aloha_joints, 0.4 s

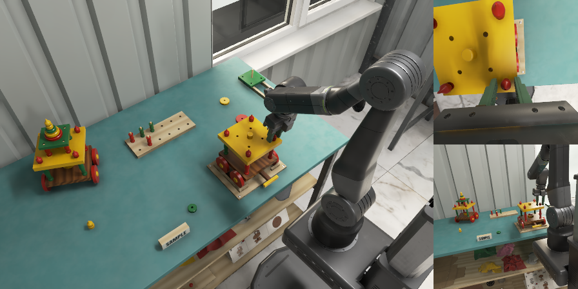R joints -2 11 112 3 51 4, 396 -44 196, 11 4 -99, -6 -100 -5, 32. Torso joints 446. Base. Camera -104 663 1131, 49 -43 -76, -66 -75 0
[-0.035, 0.196, 1.949, 0.052, 0.882, 0.070, 0.29, 0.446, 0.000, 0.000, 0.000]

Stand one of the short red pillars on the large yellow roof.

[-0.040, 0.138, 1.881, 0.047, 1.007, 0.083, 0.29, 0.446, 0.000, 0.000, 0.000]
